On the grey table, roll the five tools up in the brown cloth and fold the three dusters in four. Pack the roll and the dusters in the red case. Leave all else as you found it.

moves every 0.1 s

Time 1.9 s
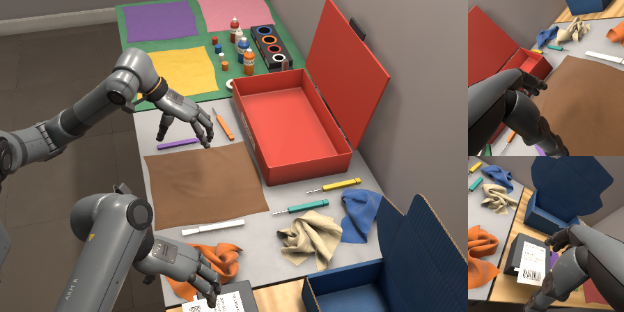C545 R481696369500600500600500490096t517487622i529606624m506607625r482607621e435659285 L472712478499600500400499509096t517513622i529394623m506393625r482393621e382722485

hold
R500497500 L500497500
R500491500e500491500 L500491500e500491500
R500483500e500483500 L500483500e499483500
R499477500e500478500 L499477500e501478500
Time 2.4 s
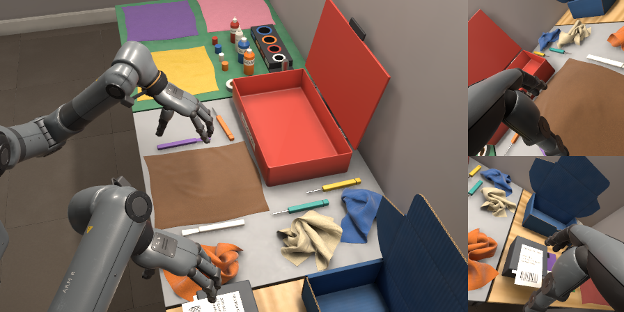C545 R481691369500600500600500490096t517487622i529606624m506607625r482607621e435655285 L472707478499600500400499509096t517513622i529394623m506393625r482393621e382718485

R499475500e500478500 L499475500e502478501
R500477500e500478500 L500477500e501478501
R500480500e500479500 L500479500e500479500
R500479500e500479500 L500479500e500479500
R500481500e500480500 L500481499e499481499
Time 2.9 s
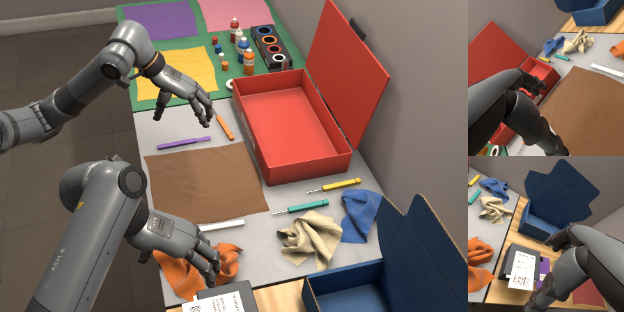C545 R481678369500600500600500490096t517487622i529606624m506607625r482607621e435643285 L472694478499600500400499509096t517513622i529394623m506393625r482393621e383706486

R500488500e500485499 L500488499e497485498
hold
hold
hold
hold
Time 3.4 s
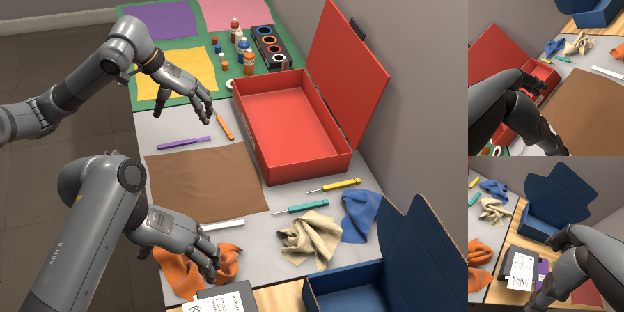C545 R481676369499600500600500490096t517487622i529606624m506607625r482607621e436639285 L472692478499600500400499509096t517513622i529394623m506393625r482393621e382703485

hold
B500500501
B500500505
B500500513
B500500522
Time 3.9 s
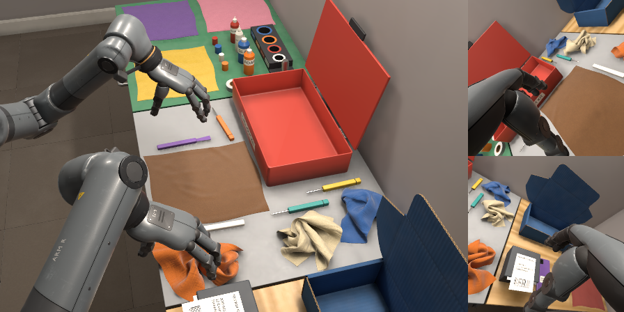C545 R481676372500600500600500493096t517487622i529606624m506607625r482607621e437639286 L470692480499600500400499507096t517513622i529394623m506393625r482393621e380703485

L499500502 B500500530
B500500536
R499500501 B500500542
B500500547
L499500500 B500500553
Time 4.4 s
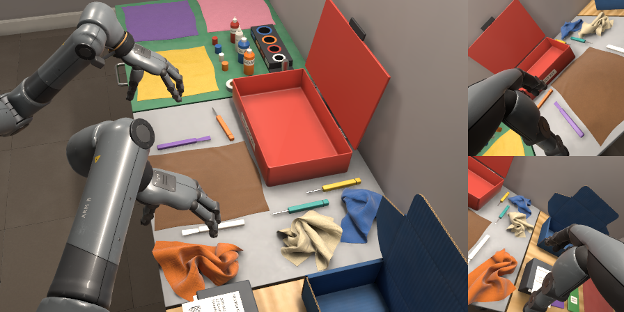C545 R480676392500600500600500508096t517487622i529606623m506607625r482607621e449639299 L452692498499600500400499491096t517513622i529394623m506393625r482393621e364703488

B500500559
B500500564
R500499501 B500500569
B500500573
L499500500 B500500576
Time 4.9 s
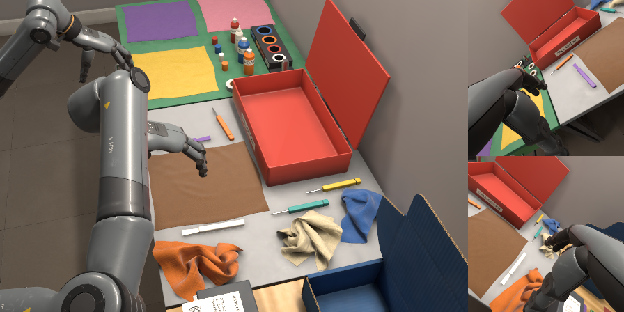C545 R471676424500600499594501534096t517487622i529606623m506607625r482607621e464639325 L416692518499600500406499466096t517513622i529394623m506393625r482393621e335703486

R499500500 B500500578
L499499500 B500500581
B500500583
B500500583
B500500583
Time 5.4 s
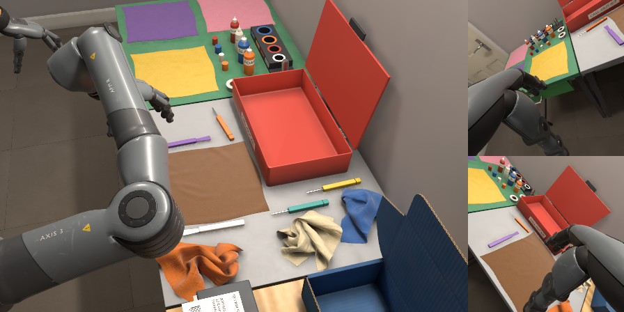C545 R449676457500600499579500561096t517487622i529606623m506607625r482607621e474639361 L368692530499600500421499439096t517513622i529394623m506393625r482393621e301703475

B500500582
B500500581
B500500579
B500500576
B500500573
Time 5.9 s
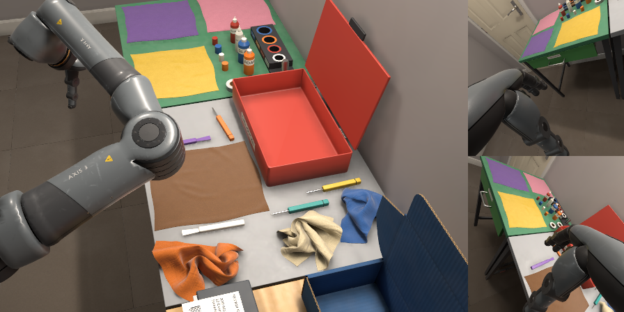C545 R420676482500600499557500582096t517487622i529606623m506607625r482607621e472639397 L321692527500600500443499418096t517513622i529394623m506393625r482393621e273703454

B500500568
B500500563
L501500500 B500500558
B500500553
B500500547
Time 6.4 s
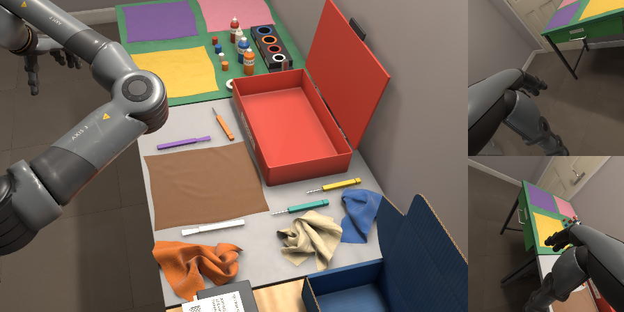C545 R394676494500600499537500593096t517487622i529606623m506607625r482607621e463639424 L287692516500600500463499407096t517513622i529394623m506393625r482393621e256703432

R501500499 B500500541
L501499500 B500500534
B500500527
R501500500 L501500500 B500500519
L501500500 B500500512
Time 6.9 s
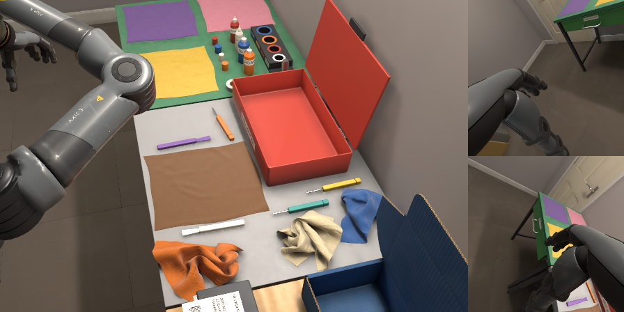C545 R381676497500600499527500596096t517487622i529606624m506607625r482607621e456639437 L272692507500600500474499404096t517513622i529394623m506393625r482393621e250703420

R502500500 L502500500
B506500501
B517500499
B529500499
B540500499
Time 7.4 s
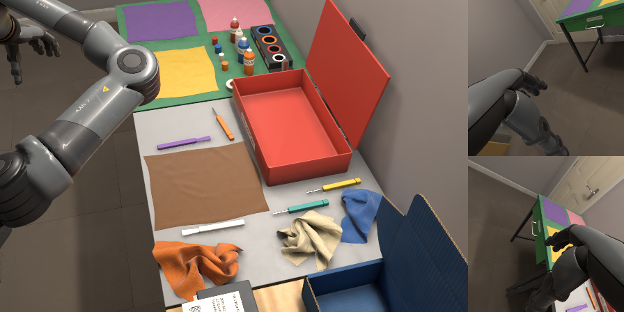C545 R383676505500600500527500596096t517487622i529606624m506607625r482607621e458639445 L274692515500600500474500403096t517513622i529394623m506393625r482393621e251703426

B550500499
B557500499
B561500500
B562500500
L500500501 B561500500
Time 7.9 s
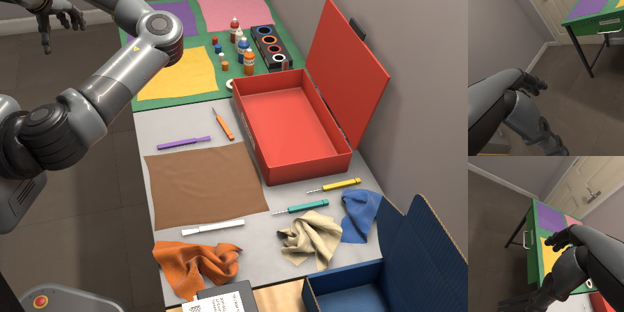C545 R392676537500600499527500596096t517487622i529606624m506607625r482607621e466639475 L283692548500600499474499403096t517513622i529394623m506393625r482393621e259703456

B557500500
B550500500
B541500500
B530500500
R499498497 B517500500
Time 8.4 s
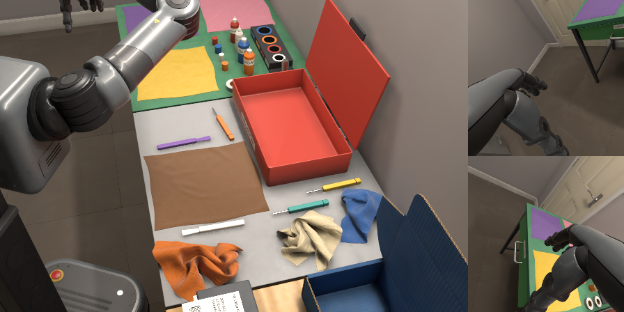C545 R398677560500600499527501596096t517487622i529606623m506607625r482607621e473639499 L289692571499600499474499403096t517513622i529394623m506393625r482393621e266702481

B506500499
B500500493
B499500484
B500500474
B500500464
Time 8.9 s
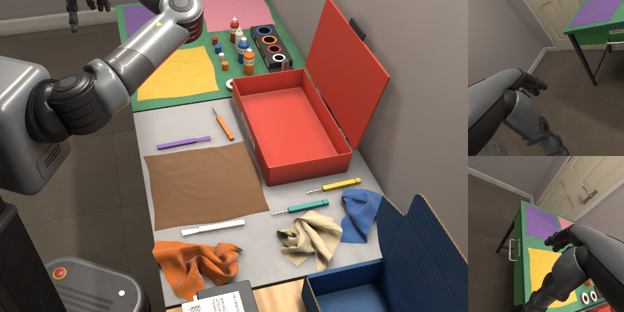C545 R404676558500600500532500595096t517487622i529606623m506607625r482607621e476639496 L296692575500600500469500405096t517513622i529394623m506393625r482393621e269703486

R503501501 L502500502 B500500456
B500500449
L501499499 B500500442
B500500436
L501500500 B500500430
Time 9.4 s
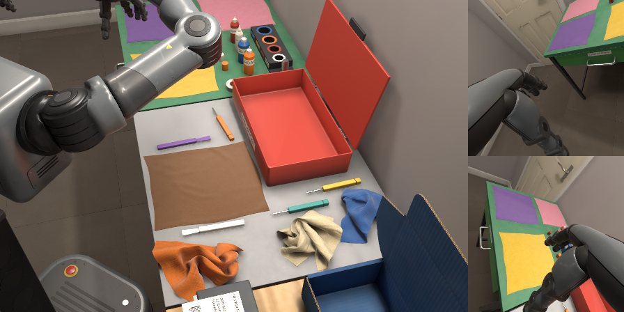C545 R430676548500600499552500586096t517487622i529606623m506607625r482607621e486639474 L329692588500600500449499414096t517513622i529394623m506393625r482393621e281702507

R501500500 B500500426
B500500423
B500500421
B500500420
R500500499 B500500420
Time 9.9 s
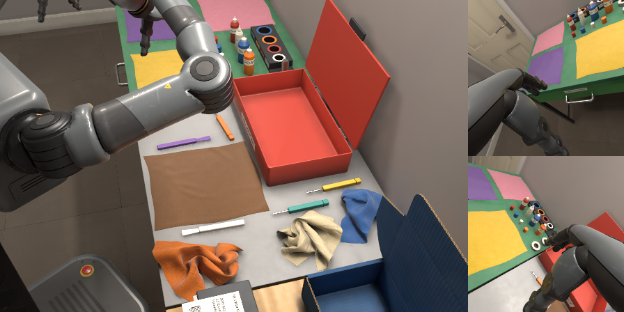C545 R461676526500600499575500566096t517487622i529606623m506607625r482607621e492639439 L375692594499600500426499433096t517513622i529394623m506393625r482393621e305702530

B500500421
B500500424
B500500429
B500500434
B500500439
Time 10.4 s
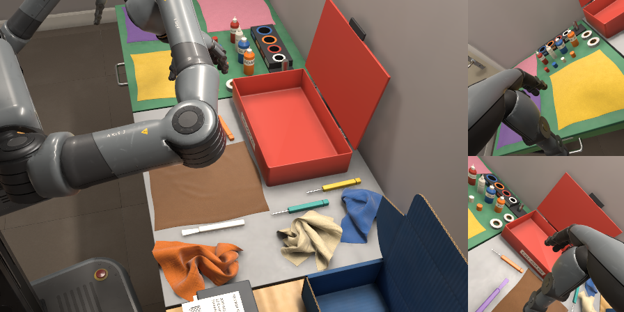C545 R482676498500600499590500543096t517487622i529606623m506607625r482607621e488639405 L418692587499600500410499456096t517513622i529394623m506393625r482393621e334702545

B500500446
B500500454
R499500501 B500500462
B500500471
L499500501 B500500481
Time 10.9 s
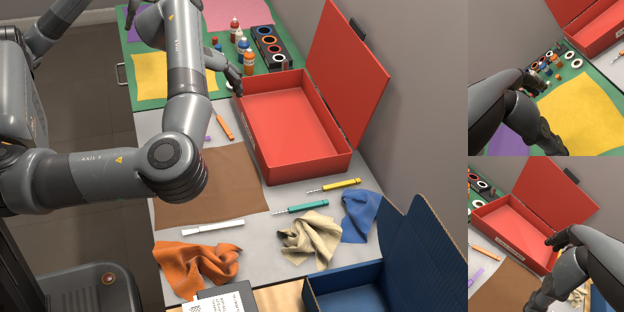C545 R490676481500600500596500529096t517487622i529606623m506607625r482607621e481639386 L441692578499600500405499470096t517513622i529394623m506393625r482393621e353702550

R500499501 L498500501 B500500490
hold
R499500501
hold
hold
hold
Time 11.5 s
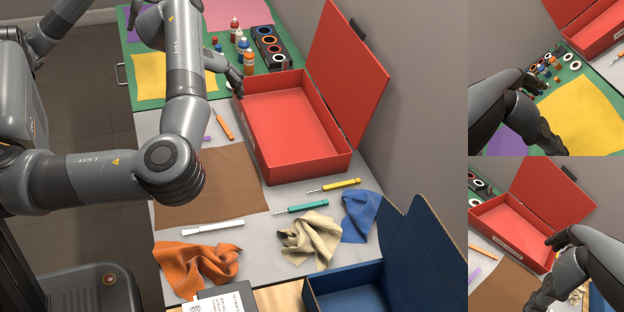C545 R490676480500600499596500528096t517487622i529606623m506607625r482607621e480639384 L442692577499600500404499471096t517513622i529394623m506393625r482393621e355703550

hold
R498501501501500502500
R494503502502500504500
R490505503503500506500e500501499
R486507504505500509500e500502497
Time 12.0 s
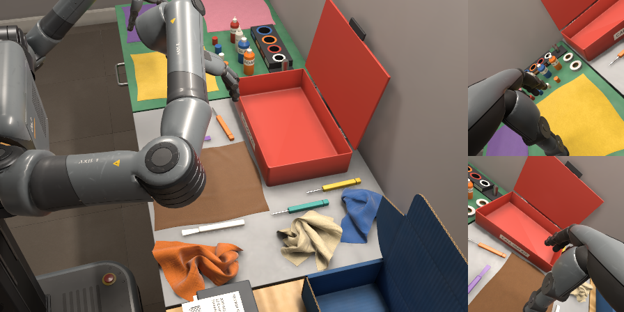C545 R487678481492600503596506528096t517487622i529606623m506607625r482607621e480640384 L442692577499600500404499471096t517513622i529394623m506393625r482393621e355703550

R483507506507500513500e501507495
R479508507508501516500e501509496
R475507508508502519500e501508495
R471505510509503522500e501509494
R468501511511505525500e500509494
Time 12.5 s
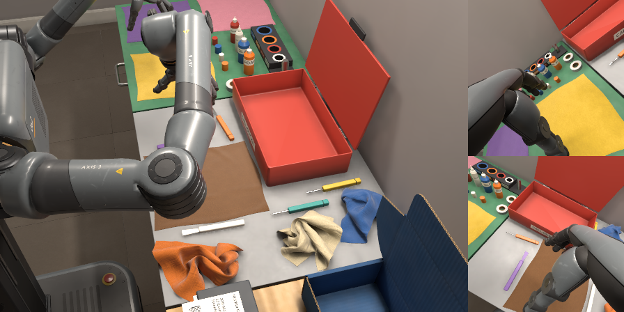C545 R472681486459589520589535528096t517487622i529606623m506607625r482607621e481644382 L442692577499600500404499471096t517513622i529394623m506393625r482393621e355702550

R467497511512506528500e500511493
R468490512512508531500e500512493
R469484512512510534500e500514492
R472478513512512537500e500517490
R478471514513513540500e499516490 Le499500499
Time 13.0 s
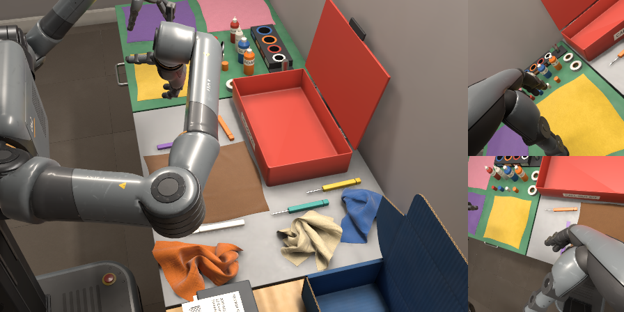C545 R454671494422542547558577526096t517487622i529606623m506607625r482607621e481650378 L442692577499600500404499471096t517513622i529394623m506393625r482393621e355702550

R486466515513514542500e499517490
R497461515512516544500e498517490
R510459514510519546500e498519492
R525461513509521548500e497519491
R539466510508522550500e496519490
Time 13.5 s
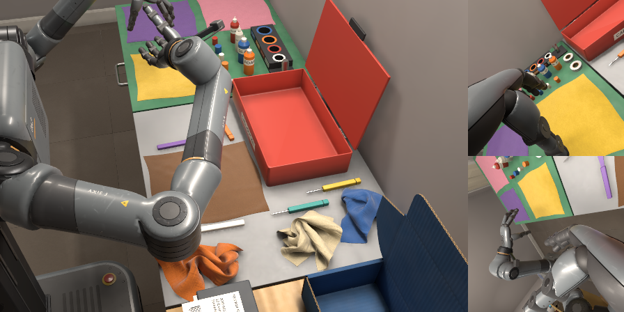C545 R459647503442466574490593535096t517487622i529606623m506607625r482607621e479659373 L442692577499600500404499471096t517513622i529394623m506393625r482393621e355703550

R554475507505523552500e495520489
R566489503502524554500e494522489
R574505499500525555500e493521488
R577522494498525555500e492520487
R577538488496526555500e492520489
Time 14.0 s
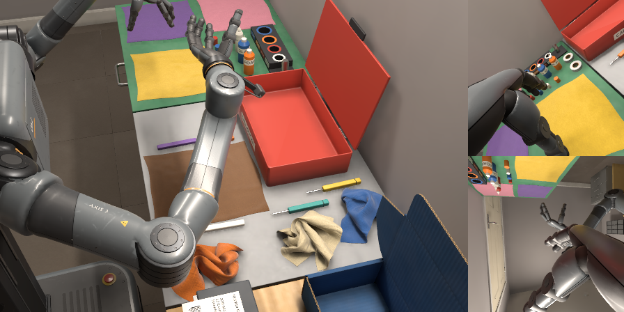C545 R500649504531452582432549554096t517487622i529606623m506607625r482607621e477669367 L442692577499600500404499471096t517513622i529394623m506393625r482393621e355703550

R577535485497528547500e494516493
R575524482497529537500
R566526480494528533500e498510503
R554535477491526533500e498510503
R538540476488521532500e499509504
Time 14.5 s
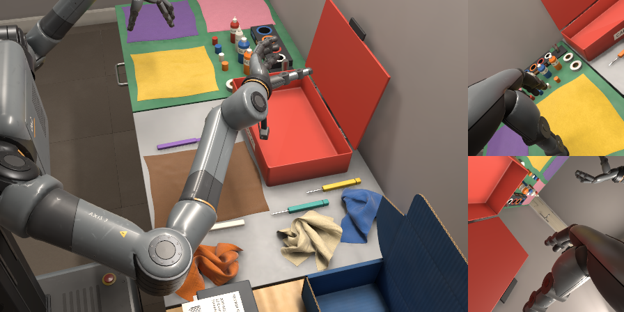C545 R538669492585503553447513584096t517487622i529606623m506607625r482607621e475675367 L442692577499600500404499471096t517513622i529394623m506393625r482393621e355702550

R525531477487516527500e500506505
R514520481487510521500e501504507
R508518477487508522500e501501505
R508526462489511529500e500496496
R506530451491514535500e498493488
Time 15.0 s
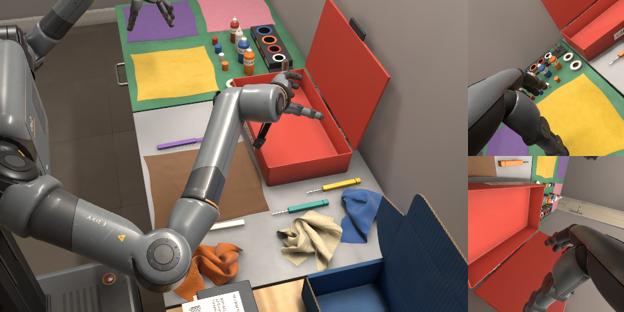C545 R545685475578555528460510591096t517487622i529606623m506607625r482607621e475677368 L442692578499600500404499471096t517513622i529394623m506393625r482393621e355702550

R499527449493513535500e497493486
R491520454494511533500
R486514460494509530500
R483509465495508527500
R482505469495506524500
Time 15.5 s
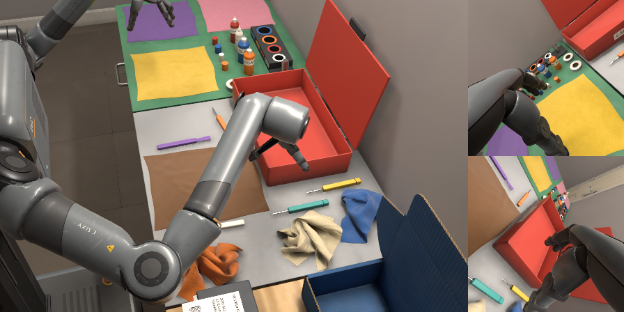C545 R537695451538592509474501597096t517487622i529606623m506607625r482607621e473673360 L442692577499600500404499471096t517513622i529394623m506393625r482393621e355703550

R483501473496504521500
R484498478497503517500
R486497482497502514500
R489498486498502511500
R492498490499501508500
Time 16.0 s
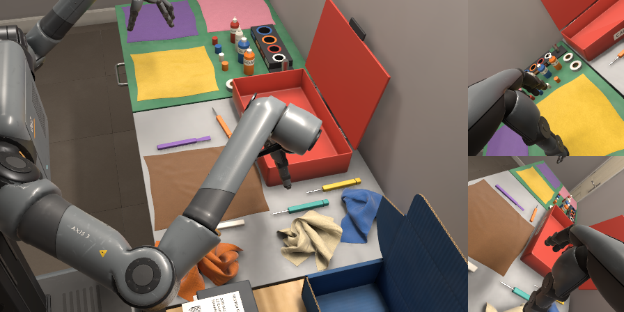C545 R528695441512599503478500598096t517487622i529606623m506607625r482607621e471670356 L442692577499600500404499471096t517513622i529394623m506393625r482393621e355703550

R495498493499500505500
R498499497499500503500
hold
hold
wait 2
Rr500499500
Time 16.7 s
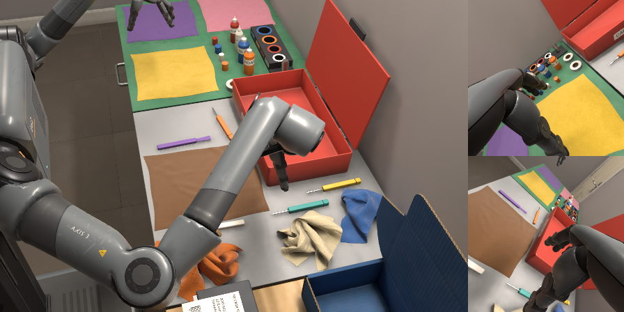C545 R527694439508600502478500598096t517487622i529606623m506607625r482607621e471670356 L442692577499600500404499471096t517513622i529394623m506393625r482393621e355703550

Rr502480501
Rr504449488
Rr505438458
Rr503460449
Rr500487463
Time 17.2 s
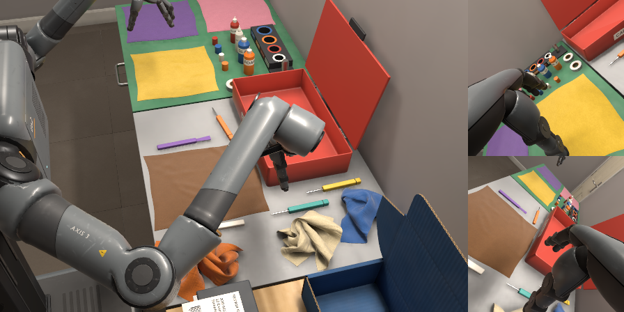C545 R527694440508600502478500598096t517487622i529606623m506607625r487540576e471670356 L442692577499600500404499471096t517513622i529394623m506393625r482393621e355703550

Rr500498487
Rr500500494
Rr500500497
Lr500502500
Lr502520501
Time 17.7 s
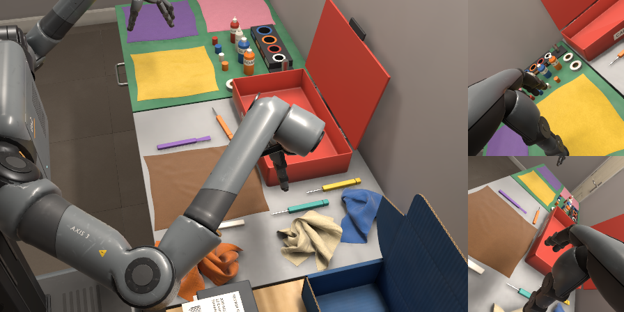C545 R527694440508600502478500598096t517487622i529606623m506607625r487540567e471670356 L442692577499600500404499471096t517513622i529394623m506393625r482395621e355703550

Lr504551488
Lr505561459
Lr503541450
hold
hold
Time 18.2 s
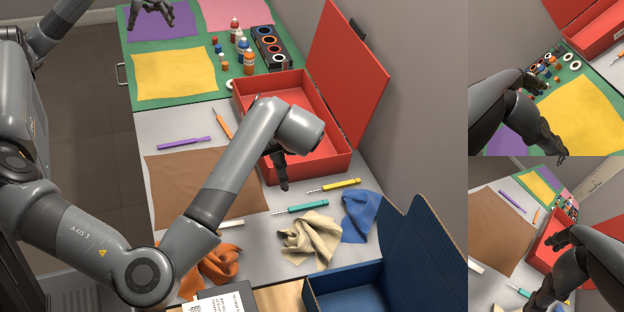C545 R527694440508600502478500598096t517487622i529606623m506607625r487540567e471670356 L442692577499600500404499471096t517513622i529394623m506393625r487460572e355703550

Lr500500494
Rt500503501i500498501m500497500 L500500499t500497501i500502501m500503500r500500496
R501501500t500508502i499492501m500492500 L502500496t500492502i499508501m500508500
R502503501t500512502i499489501m500488500 L505500491t500488501i499511501m500512500
R505505501t500510501i499488500m500488500 L510500483500499500500t500490501i499512500m500512500
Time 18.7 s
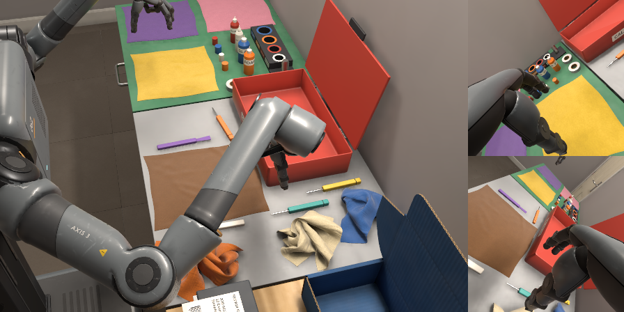C545 R528695440508600502478500598083t517497624i528596625m506597625r487540567e471670356 L443692575499600500404499471083t517503624i528404625m506403625r487460567e355703550

R508508502t500511500i499489500m500488500 L515500476t500489500i499511500m500512500
R510511503t500509499i499488500m500488500 L519501470500499500500t500489500i499512500m500512500
R511512503500499500500t500510500i499488500m500488500 L521502466500498500500t500489500i499512500m500512500
R511513503t500511500i499488500m500488500 L523502466t500489500i499512500m500512500
R511514503t500511500i499489500m500488500 L524503466500499499500t500490500i499512500m500512500
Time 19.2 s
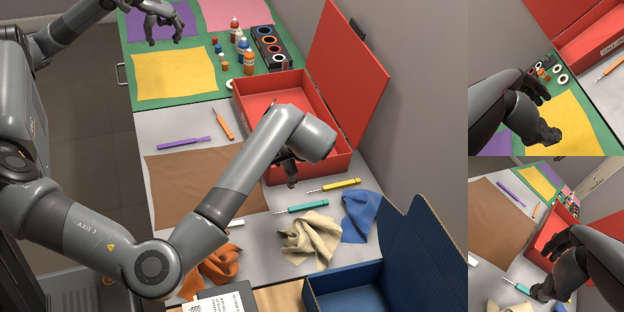C545 R534702441508600502477500597048t517513624i526577625m506578625r487540567e473672360 L455693557499600501405499468047t517487624i526423625m506422625r487460567e361701552

R511515503500499500500t500510500i500495500m500495500 L524505467500498499500t500490500i500505500m500505500
R510515503t500508500i500496500m500495500 L524506467t500491500i500505500m500505500
R510515503t500505499i500495499m500496499r500500499 L525506468499498500500t500498499m500503499r500499499
R511516502t499500500i500498500m500498500 L526507468t501489497i499509498m500509498r500500497
R510517503500499500500t500503500i500498500m500498500 L526508469500498499500t499500500i500501500m500501500r500500499
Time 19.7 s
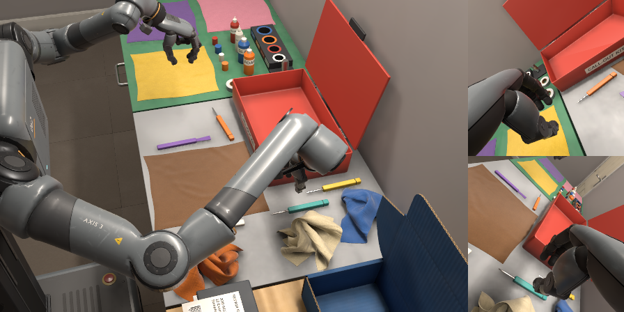C545 R539710443508600502476500597033t517521624i526570625m506571624r487540566e475674366 L469697539499600500407499465025t518474622i525433624m506432623r487460565e373698556

R510517503t501511498i500495499m500495499r500500498 L527509470500498499500t500492499i500503499m500503499r500500499
R509517503499499501500t500501500i500501500m500501500r500500501 L527510471t499503501i500496501m500497501r500500501
R509518502r500500501 L528512472499498499500m500498501
R508519502m500503501 L527516475t500504501r500500501
R507518502500499500500 L526520477500498500500
